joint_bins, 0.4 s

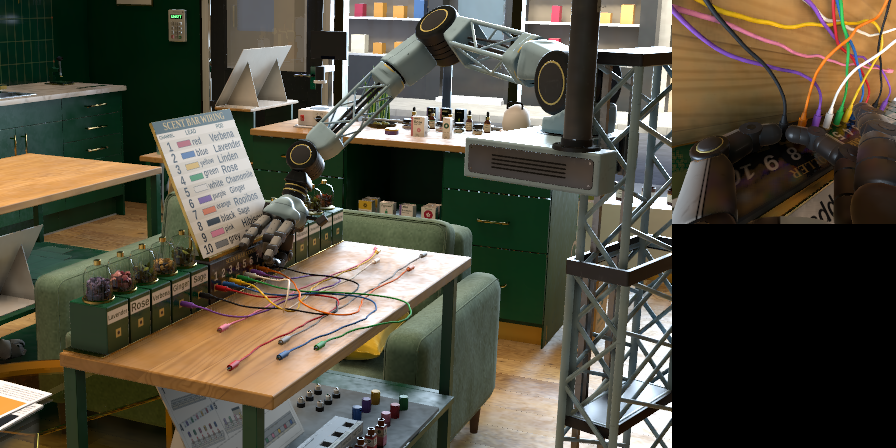R joints 23 78 47 93 -31 29 -88, 707 253 922, -10 53 -85, -33 78 53, 4, tips 0 -15 159, 30 98 175, 0 12 161, -30 115 164. Torso joints 752. Base. Camera -1015 1937 1569, 65 -73 -22, -74 -67 2

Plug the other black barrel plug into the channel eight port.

129 128 128 129 128 128 128 13 128 126 128 128 128 128 128 131 128 128 128 128 128 128 128 128
